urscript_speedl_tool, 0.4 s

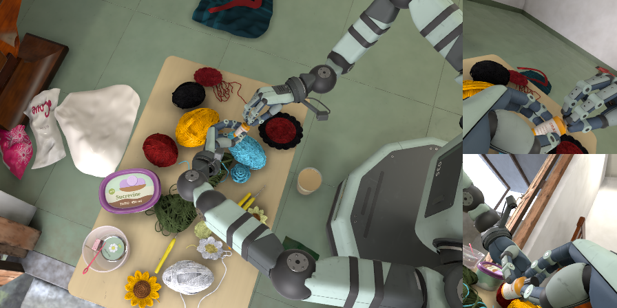R 50 991 414, -64 57 -51, -67 -74 1, 8, tips 13 28 104, 20 47 105, 6 50 105, -9 36 47. L 21 1008 394, 85 33 40, 49 -25 -84, 15, tips 13 -25 104, 20 -52 105, 5 -54 105, -9 -36 47. Camera 1424, 0 95 31, 100 0 0

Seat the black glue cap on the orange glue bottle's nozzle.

speedl(in_tool([-0.001, 0.000, 0.003, -0.01, -0.01, 1.51]), a=5) # right
rq_move(255) # right
set_thumb([0.000, 0.000, 0.000]) # right
set_index([0.000, 0.000, 0.000]) # right
set_middle([0.000, 0.000, 0.000]) # right
set_ring([0.000, 0.000, 0.000]) # right
speedl(in_tool([0.000, 0.000, 0.000, 0.00, 0.00, 0.00]), a=5) # left
rq_move(253) # left
set_thumb([-0.002, 0.000, -0.002]) # left
set_index([-0.001, -0.003, 0.002]) # left
set_middle([0.000, 0.003, -0.005]) # left
set_ring([0.000, 0.000, 0.000]) # left
